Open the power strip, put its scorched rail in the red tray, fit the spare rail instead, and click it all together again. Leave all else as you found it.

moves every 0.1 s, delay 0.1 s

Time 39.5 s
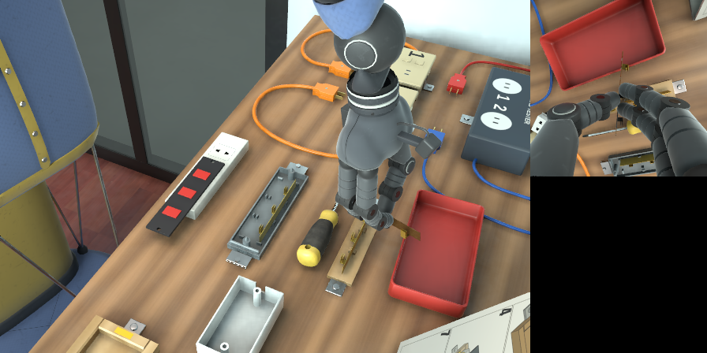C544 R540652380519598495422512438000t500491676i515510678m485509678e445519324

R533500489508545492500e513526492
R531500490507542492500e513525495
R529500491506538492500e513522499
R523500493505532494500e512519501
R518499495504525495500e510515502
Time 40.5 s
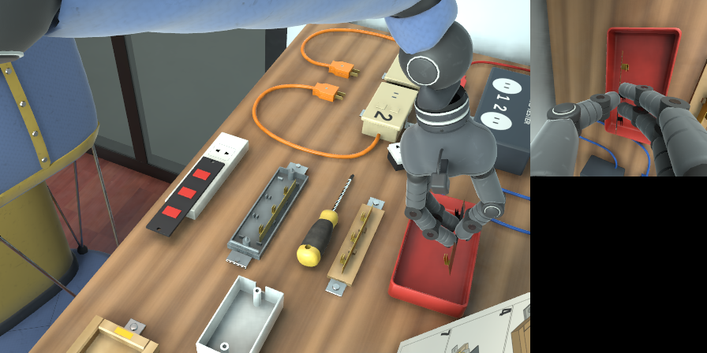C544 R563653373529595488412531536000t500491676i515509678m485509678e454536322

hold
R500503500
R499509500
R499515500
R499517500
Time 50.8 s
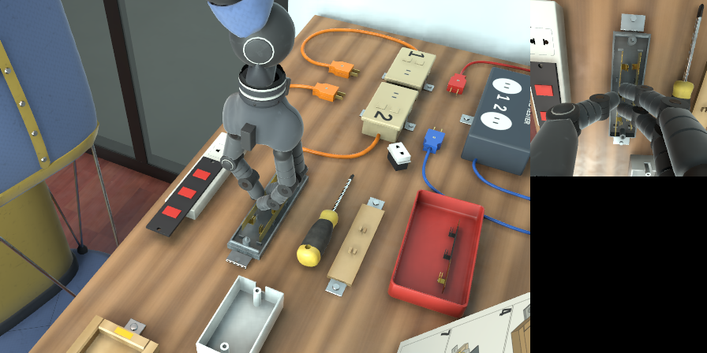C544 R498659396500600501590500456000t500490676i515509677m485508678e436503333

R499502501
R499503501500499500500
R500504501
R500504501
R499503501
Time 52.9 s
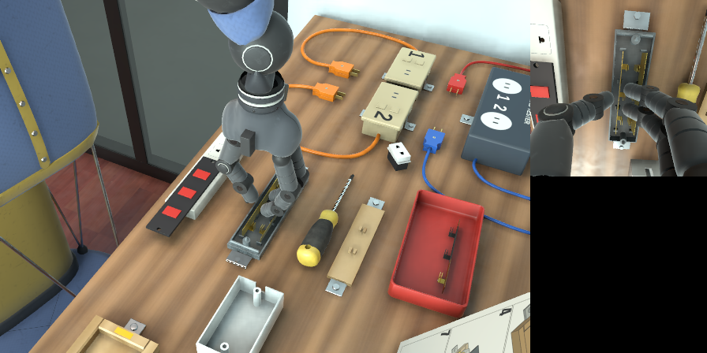C544 R497661396500600500590500457013t500482676i515516678m485517678e438505333

R499497501
R499495501
R499493501
R500490501
R500488501
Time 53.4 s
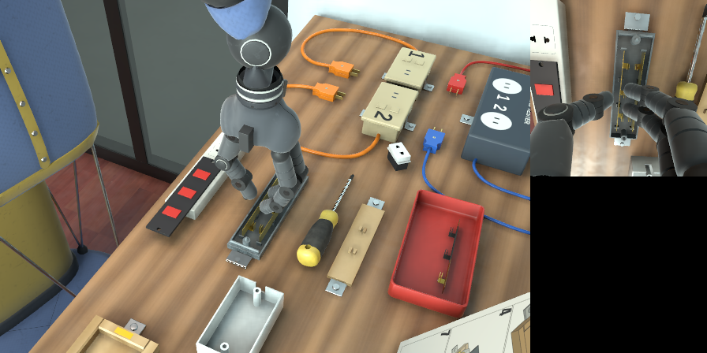C544 R497659396500600500591500457013t500482676i515516678m485517678e436504333

R500488501
R500490501
hold
hold
hold
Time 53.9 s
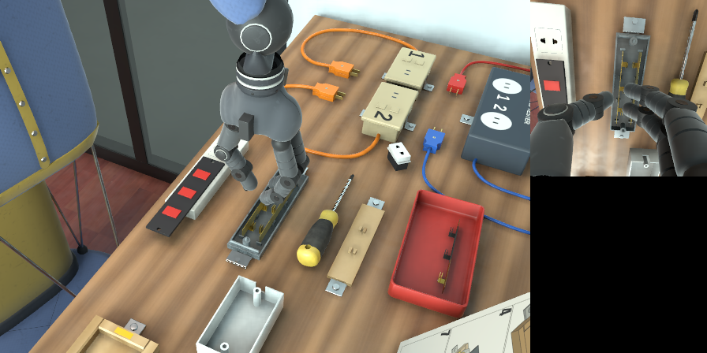C544 R497655396500600500590500457013t500482676i515516678m485517678e434501333

hold
R497496501t500495500i500505500m500505500
R494493500t500487500i500513500m500513500
R485494497t500483500i500518500m500518500
R476497494499501499500t500487500
R466499492
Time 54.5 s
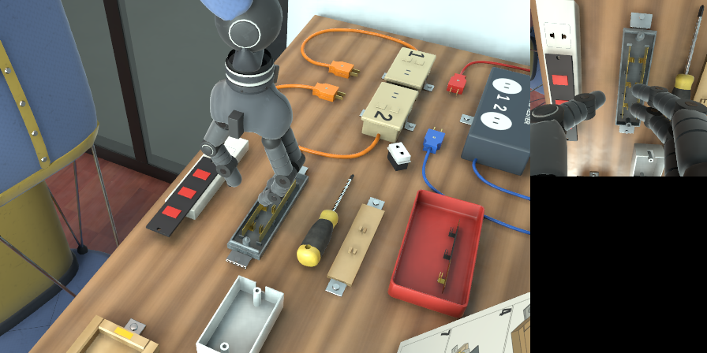C544 R492653395500600500590500457041t500467676i515531678m485531678e431500331

R460499491e480491485
R458499490499500499500e478491485
R458500490499501499500e479493485
R464500491e482494486
R472499493
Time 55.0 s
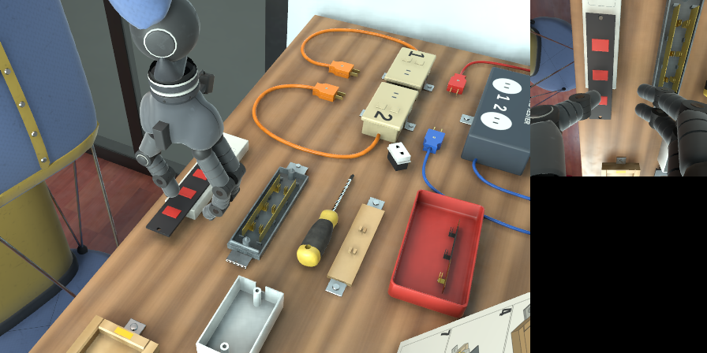C544 R470653389503600499590497456050t500463676i515535678m485536678e420495324

R480499496
R488500499
R495499500499500500500
R499499501
hold
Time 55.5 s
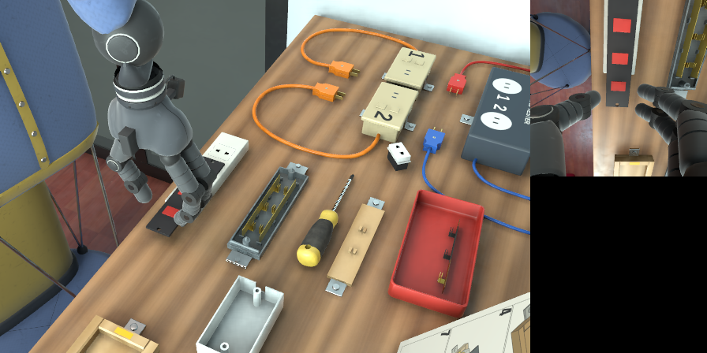C544 R463653387503600498590496456050t500463676i515535678m485536678e415493320

hold
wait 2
R500503501t500502500i500499500m500498500
R500507501t500507499i500495500m500494499
R500512500t500503500i500498500m500498500
R500516500500500501500t500507498i500494499m500494499
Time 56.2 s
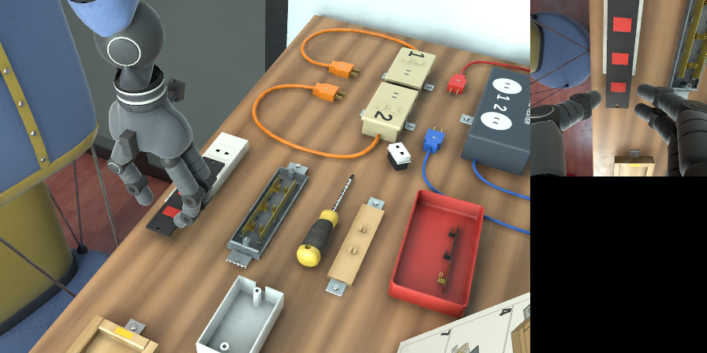C544 R463655387503600498590496456046t500466676i515534678m485534678e417494320

R500514500t500497500i500501500m500501500
R500509501t500497501e506505499
Ri500503501e502501500
hold
hold
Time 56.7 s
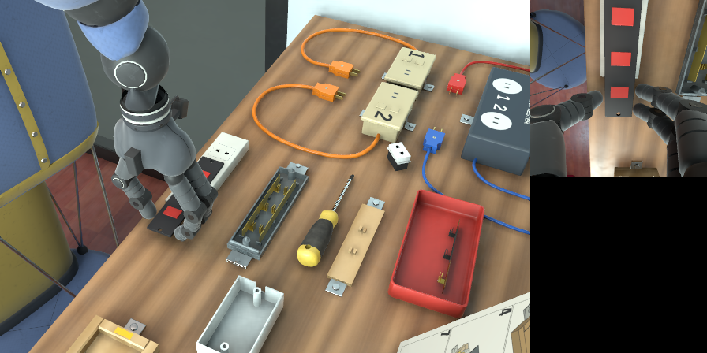C544 R463661387502600498590497456045t500465677i515533678m485533678e422498320

hold
hold
hold
R500500502
hold
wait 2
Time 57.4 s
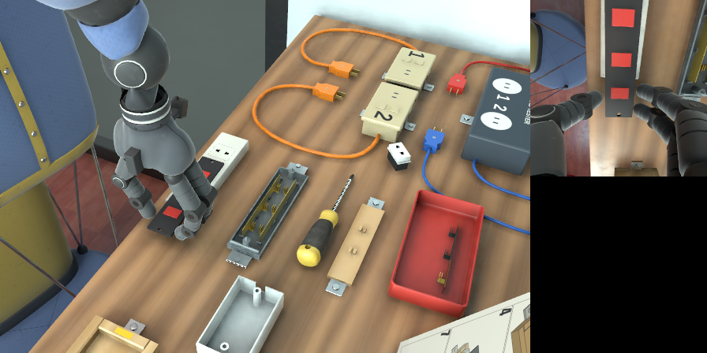C544 R463661387502600498590497456046t500465677i515534678m485533678e422498321

Rt500505500i500495500m500496501
hold
Rt500505500i500495500m500495500
Rt500501500i500495500m500495500
Rt500510497i500493498m500492498
Rt500520493i500486495m500486495
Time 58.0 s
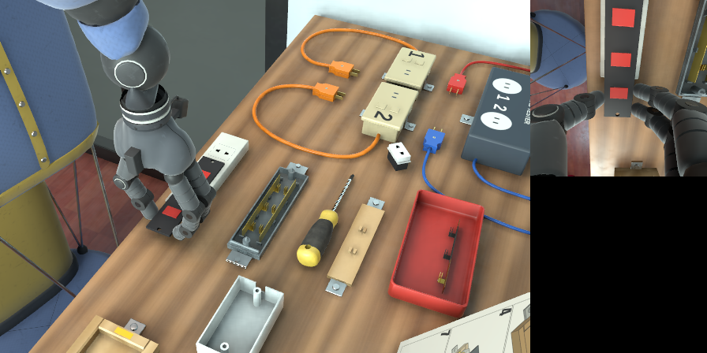C544 R463661387502600498590497456037t500469677i515528678m485528679e422498321

Rt500526490i500482494m500482494
Rt500524491i500484495m500483494
Ri500483494m500482494
Ri500483495
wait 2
R500493501
R501487501
R506481501
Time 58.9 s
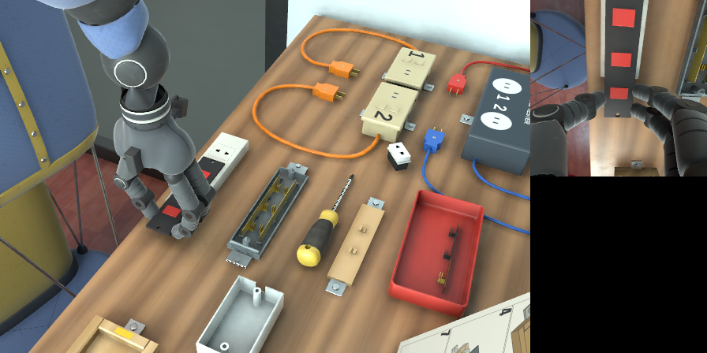C544 R463660387502600498590497456034t500471676i515528678m485528678e421497320

R514479501e488491500
R529486500500500500500e500498504
R543495499e514506506
R544501499m500483495e519510506
R537501500e516509506
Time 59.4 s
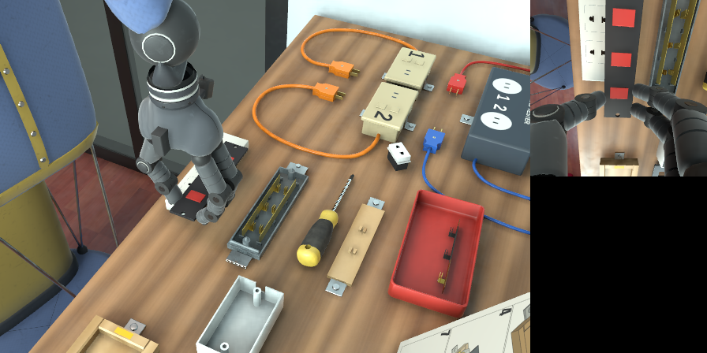C544 R475653386502600499590497456034t500471676i515528678m485528678e420495322

R525500500e510506504
R514499501e506504503
R506499501e503502500
Re501501499
hold
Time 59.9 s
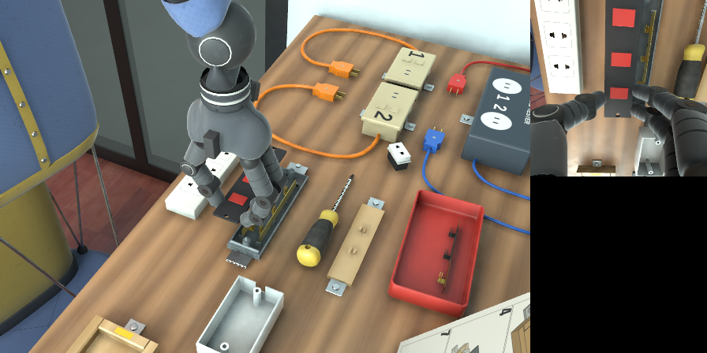C544 R488653386502600498590497456034t500471676i515528678m485528678e425498325

hold
R504500499
R509501497500501500500
R514504495
R516506493501501499500
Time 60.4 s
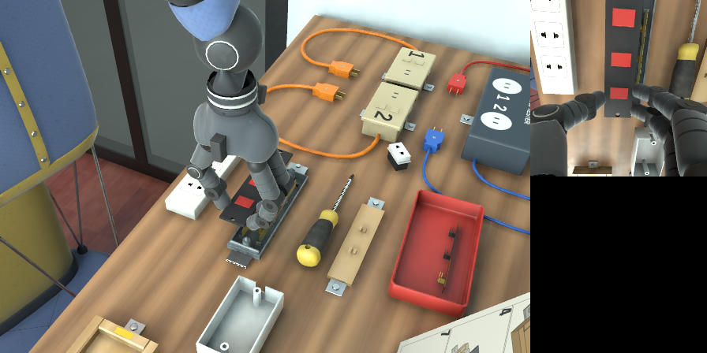C544 R491655384502600499589497455034t500471676i515528678m485528678e427499325

R511510496
R503512499
R500510501
R500508502
R500506502
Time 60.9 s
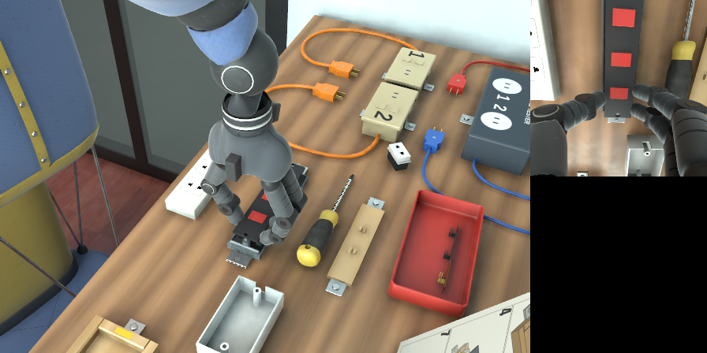C544 R494660382503600499589497455034t500471676i515528678m485528678e430503323

R500505501
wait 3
Rt500517494i500487496m500487496
Rt500506499i500495499m500495499
Rt500499500i500501500m500501500
Rt500498500i500502500m500502500
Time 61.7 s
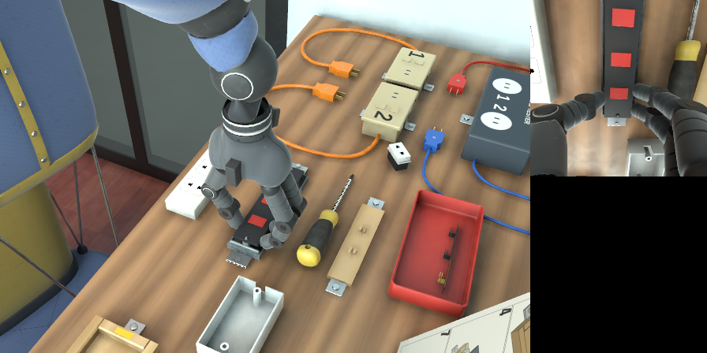C544 R494662382503600499589497455038t500469676i515529678m485529678e431505323

Rt500497500i500503500m500503500
Ri500503500m500503500
hold
Rt500499500
Rt500499500i500501500m500501500
Rt500499500
Rt500499500
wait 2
R499494502t500491500i500508500m500508500
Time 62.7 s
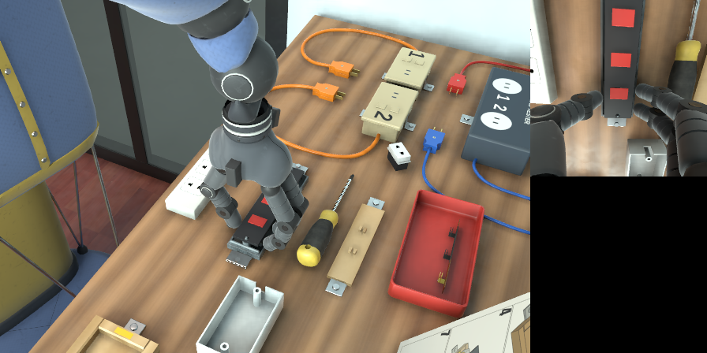C544 R494662382503600499589497455045t500466676i515533678m485533678e431505323

R499487502i500509500m500509500
R497478505m500507500e489487503
R493474511501500500500e485485503
R484483524503500498500e488491497
R475496537505500496500e495500493
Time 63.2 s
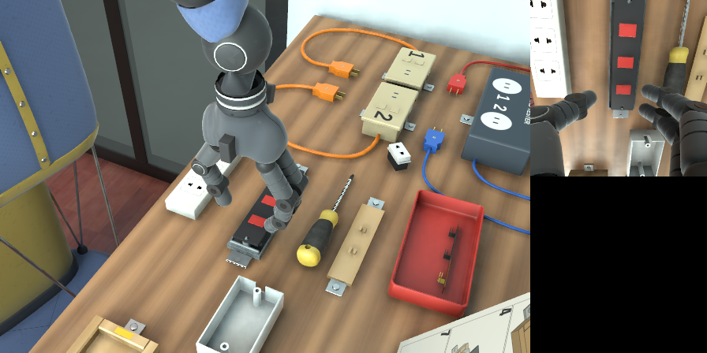C544 R490652388505600502589496455062t500457676i515541678m485541678e425499323

R472502542506499495500e500503494
R472503543507499496500e502504495
R475502539506500497500
R479501533505500497500
R485501523504500498500
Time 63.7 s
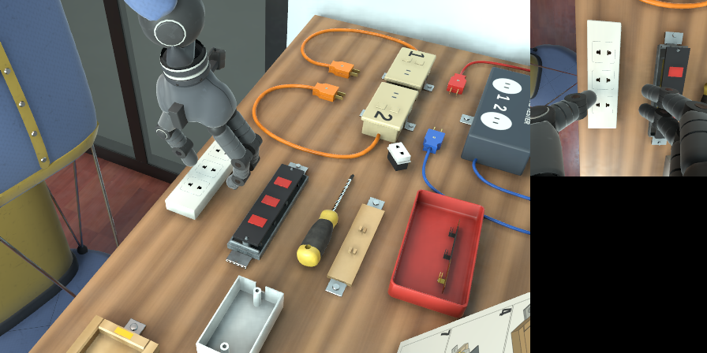C544 R477654409513599511589494455062t500457676i515541678m485541678e426499324

R490501514503500499500
R496500506
R499499503
hold
hold
R501504501m500499500
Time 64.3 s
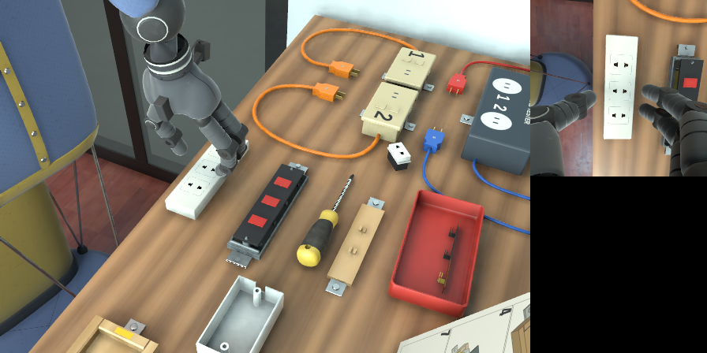C544 R474654412514598514589494454062t500457676i515541678m485541678e427500323

R502509502500499500500t500504500i500497500m500496500
R503515503t500502500i500498500m500498500e512510502
R504518503t500506499i500495499m500495499e514512503
R503515503t500500501i500499500m500500499e513511501
R501510503t500499500m500501500e509508500
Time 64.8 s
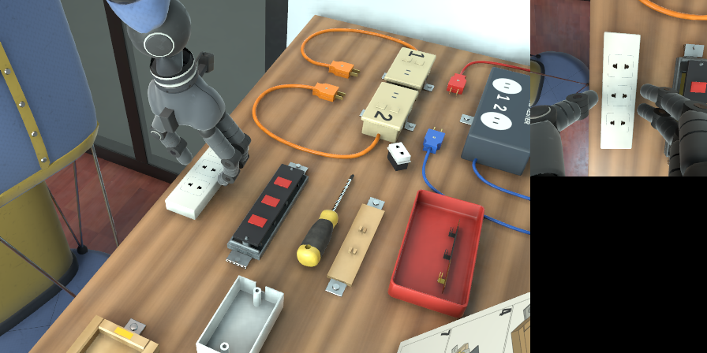C544 R476661413513598514589494455054t500461676i515538678m485537678e433505325

R500505502e504504499
Rt500499500e501502499
hold
hold
Rt500508500i500492500m500492500
Rt500512500i500488500m500488500
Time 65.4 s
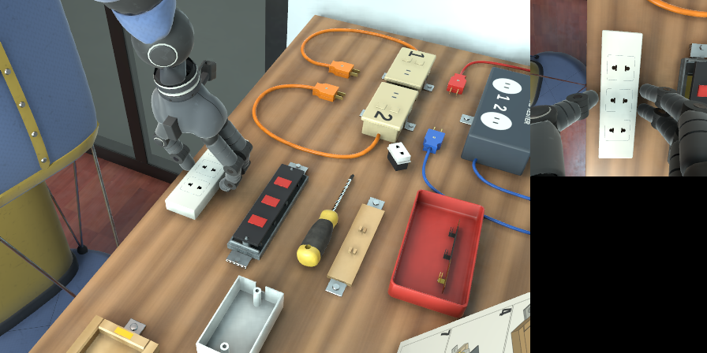C544 R476663413513598514589494455056t500460676i515538678m485539678e434506325

Rt500512500i500489500m500488500
Rt500509497i500494498m500495498
R500500501500500499500t500520493i500486495m500487495
Rt500529489i500479493m500479493
R500500501
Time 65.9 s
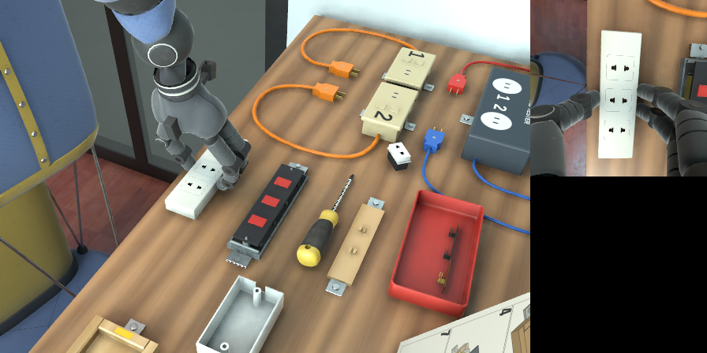C544 R476663413514598515589494455047t500465676i515534678m485534678e434506325

Rt500529490i500476493m500477494
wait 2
R500494501
R500487501
R502477500
R506470496e480484494
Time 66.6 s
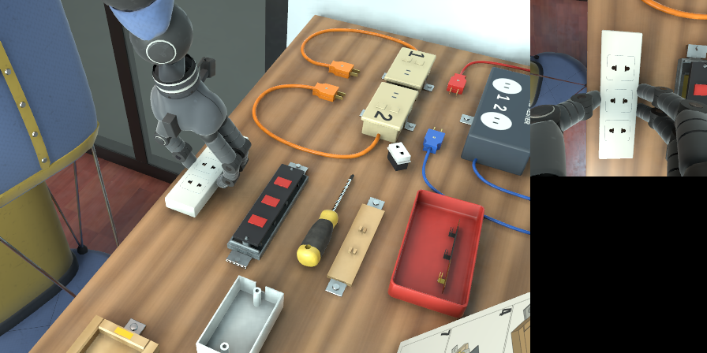C544 R476661413514598515589494455046t500466676i515534678m485534678e432505324

R518479485e484492488
R531493474e493505483
R534501471e498511483
R529501475e499509487
R519500484e500506492
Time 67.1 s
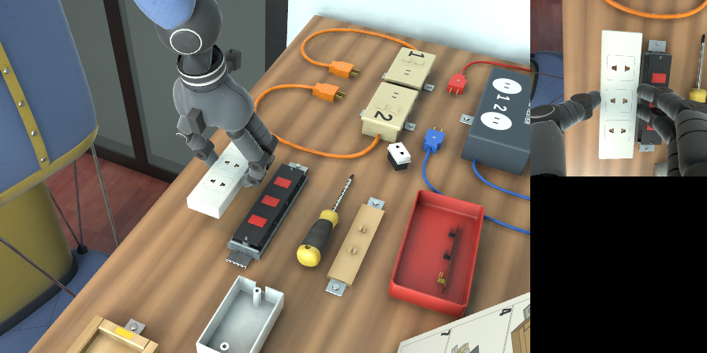C544 R489653402514598515589494455046t500466676i515534678m485534678e425503317

R511499491e501503496
R505499497
hold
hold
R500499501
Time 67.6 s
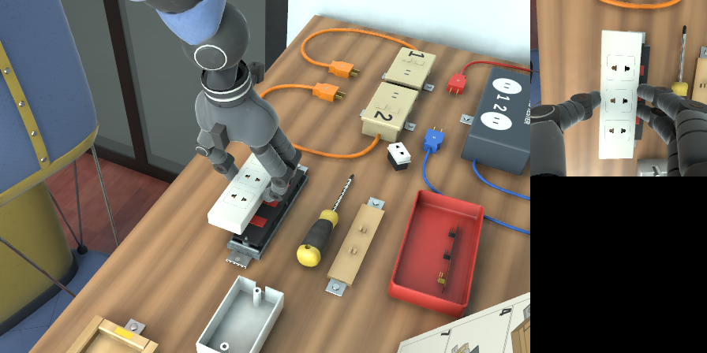C544 R493653398514598515589494455046t500466676i515534678m485534678e425504316

R501499501
R505500499500501500500
R509502496
R514505494
R516509494499500500500
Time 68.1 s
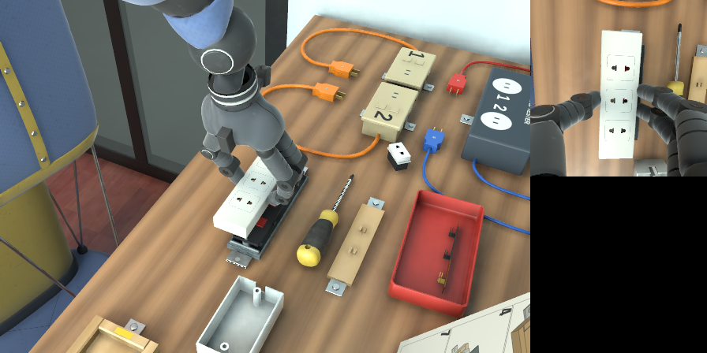C544 R496654396514598515589494454046t500466676i515534678m485534678e426505315

R510512497
R503512500
R500509501
R500507501
R500507501
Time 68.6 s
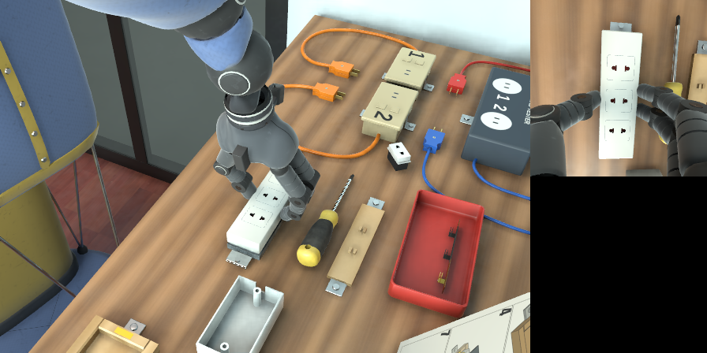C544 R500661394514598514589494454046t500466676i515534678m485534678e431510315

R500507502
R500509502
R501512502
R501512502
hold
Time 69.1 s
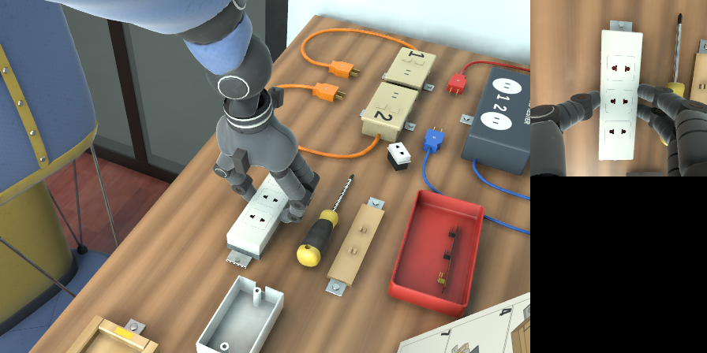C544 R500661394514598514589494454046t500466676i515534678m485534677e432511315

R500506502e502502501
R500501501e499499501
R500501501
hold
hold
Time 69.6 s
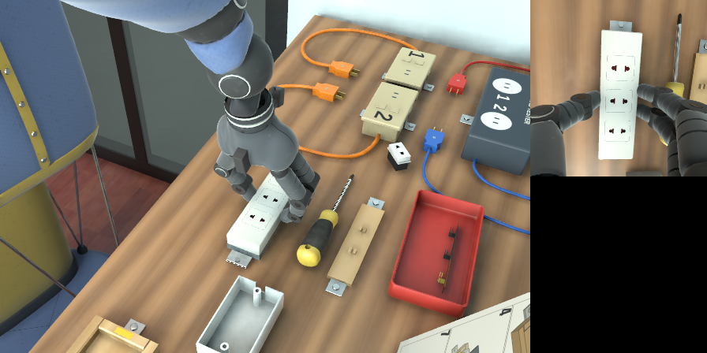C544 R500661394514598514589494454046t500466676i515534678m485534678e431510316

R499499502
R499496501
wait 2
Rt500522493i500482495m500483495
Rt500508498i500494499m500494499
Rt500499500i500501500m500501500
Rt500498500i500502500m500502500
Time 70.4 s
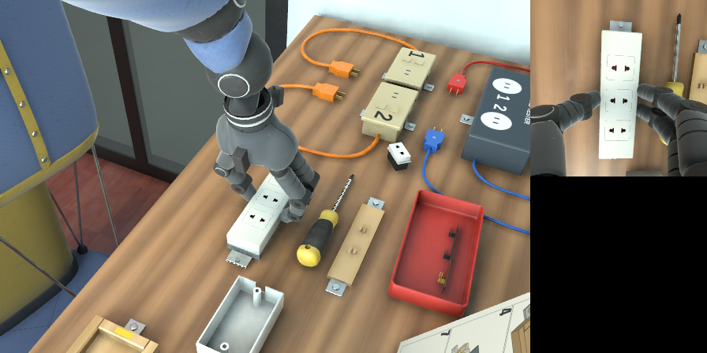C544 R500661394514598514589494454048t500465676i515535678m485535678e431509316

Rt500497500i500503500m500503500
Rt500497500
hold
Ri500501500m500501500
Rt500499500
Ri500501500
Rt500499500
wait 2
R500494501t500492501i500508500m500509500
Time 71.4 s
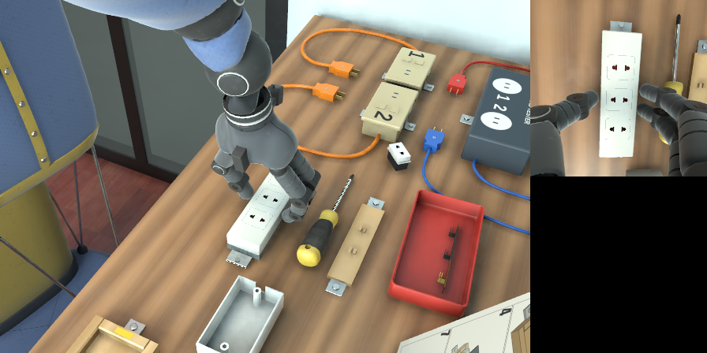C544 R500660394514598514589494454056t500460676i515539678m485538678e431509315

R498488500t500488501i500512500m500512500
R496478498500500499500t500490500
R494469497499501498500
R488460499497502494500e469471504
R484456500495502491500e463464510
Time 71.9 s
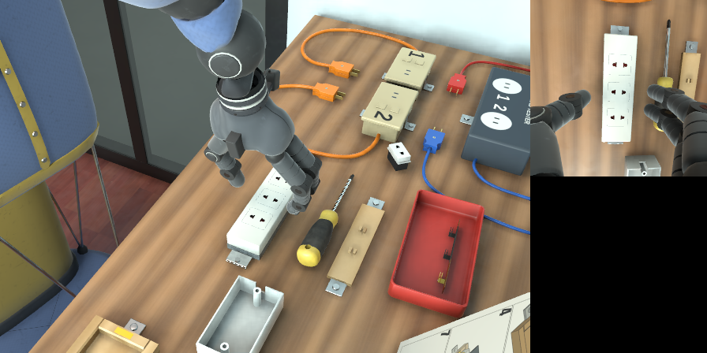C544 R498649393517598513588491454079t500448677i515550678m485550678e420500315

R484459501494502490500
R486467501494502491500
R491477501496501493500
R495487501497501496500
R498494501
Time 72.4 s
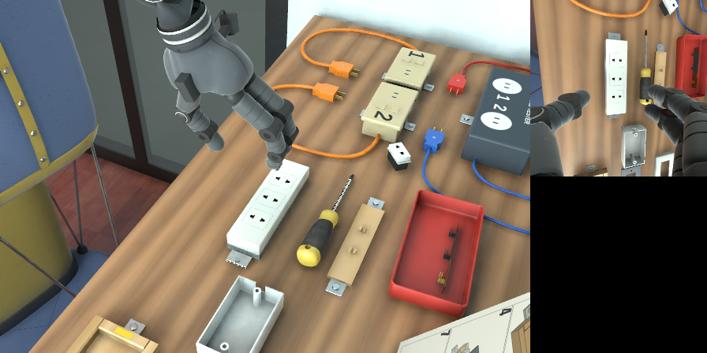C544 R491631392534594503583472452080t500448677i515550678m485550678e406486321

hold
hold
hold
hold
hold
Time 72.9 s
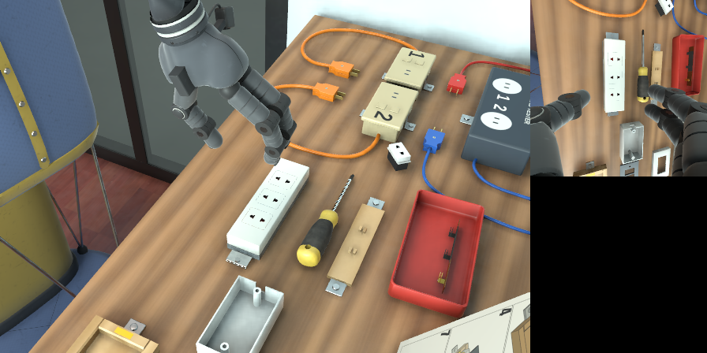C544 R491630392534594502583471452080t500448677i515550678m485550678e405486321

hold
hold
hold
hold
hold
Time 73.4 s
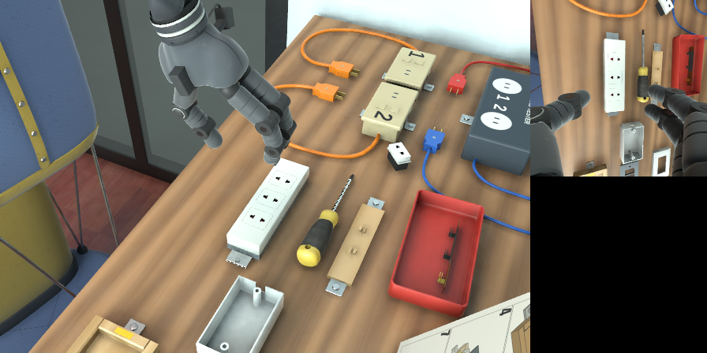C544 R491630392534594502583471452080t500448677i515550678m485550678e405486321

done
